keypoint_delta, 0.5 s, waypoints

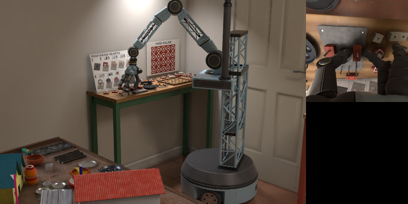R -165 729 3246, -4 100 -3, -73 -5 -68, 31, tips 0 -29 176, 30 106 171, 0 26 179, -30 106 171. Base. Camera 770, 0 25 97, 100 0 0

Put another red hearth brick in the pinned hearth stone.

R501473502503501503497501496t500499500i500506496m500500500r500506496 B500500500
